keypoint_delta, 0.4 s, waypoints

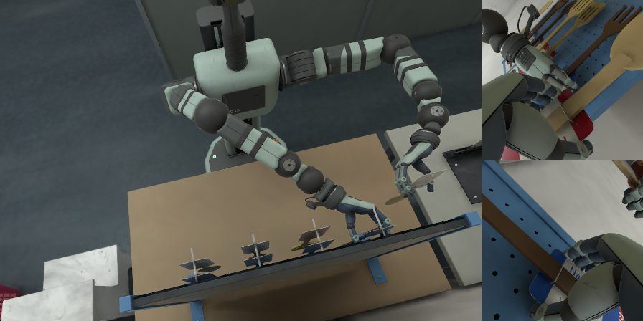R 260 740 117, 25 13 -96, 97 0 26, 46, tips 13 7 104, 18 69 105, 3 63 105, -11 65 101. L 391 728 234, 18 15 -97, 98 -2 18, 45, tips 13 -11 104, 18 -71 105, 4 -64 104, -11 -66 101. Base. Camera 1044, -7 91 41, 100 7 0

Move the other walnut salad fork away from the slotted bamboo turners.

R479485578514500504486500497t500514499i500491500m500497500r500497500 L496500499484500497514500503t500487499i500508500m499502500r500503500 B500500500
